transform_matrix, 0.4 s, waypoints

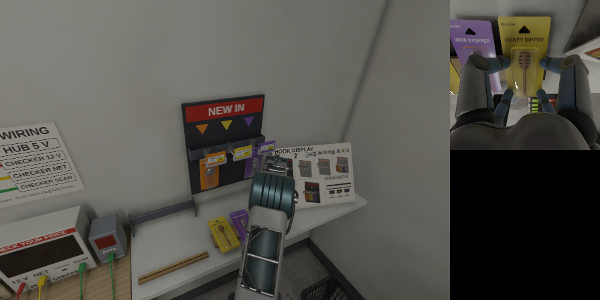R 626 -14 55, 0 0 -100, -38 -93 0, 82, tips 0 -50 157, 50 0 158, 0 51 158, -50 0 158. Base. Camera 30 164 728, 87 1 -50, 1 -100 0
matrix: 0.925 -0.379 0.002 0.626 -0.379 -0.925 0.003 -0.014 0.001 -0.003 -1.000 0.055; gripper: 0.082; thumb: 0.000 -0.050 0.157; index: 0.050 0.000 0.158; middle: 0.000 0.051 0.158; ring: -0.050 0.000 0.158
base: 0.000 0.000 0.000

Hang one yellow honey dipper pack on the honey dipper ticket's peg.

matrix: 0.925 -0.379 0.003 0.625 -0.379 -0.925 0.004 -0.014 0.001 -0.005 -1.000 0.053; gripper: 0.072; thumb: 0.000 -0.048 0.157; index: 0.042 0.000 0.158; middle: 0.000 0.043 0.158; ring: -0.043 0.000 0.158
